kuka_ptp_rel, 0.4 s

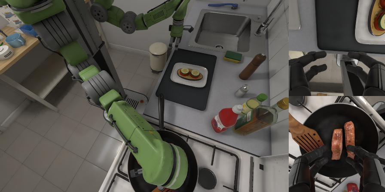R joints 27 26 66 17 126 139 -29, 561 -446 132, -1 0 -100, -62 79 1, 50, tips 18 -33 146, 18 33 146, -18 33 146, -18 -33 146. L joints 11 -40 93 64 110 160 -168, 414 257 91, 0 -1 -100, 5 -100 1, 48, tips 19 32 131, 18 -32 131, -18 -32 131, -18 31 131. Torso joints 741. Base. Camera 561 -468 681, -27 44 -86, 92 39 -9

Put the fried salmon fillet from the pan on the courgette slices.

R: PTP_REL {A1 0.18, A2 1.01, A3 -1.68, A4 0.11, A5 0.77, A6 -1.04, A7 0.57}
L: PTP_REL {A1 -0.11, A2 -0.13, A3 0.12, A4 0.00, A5 -0.05, A6 0.02, A7 0.07}
L: GRIP(47.8)
